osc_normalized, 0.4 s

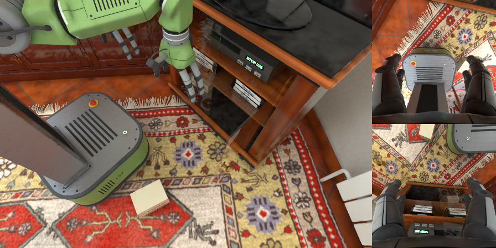R 302 -347 621, -2 1 -100, 1 100 1, 126, tips 18 -74 147, 18 74 147, -18 74 147, -18 -74 147. L 317 -34 583, 0 0 -100, 0 -100 0, 126, tips 18 74 147, 18 -74 147, -18 -74 147, -18 74 147. Camera 22 -642 1067, 37 35 -86, 67 -74 -2

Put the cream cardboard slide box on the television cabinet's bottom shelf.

[-0.295, -0.263, -0.187, 0.099, 0.350, -0.118, -1.00, 0.000, 0.000, 0.000, 0.000, 0.000, 0.000, 0.000, 0.000, 0.000, 0.000, 0.000, 0.000, 0.016, 0.056, 0.018, -0.003, 0.029, 0.013, -1.00, 0.000, 0.000, 0.000, 0.000, 0.000, 0.000, 0.000, 0.000, 0.000, 0.000, 0.000, 0.000]
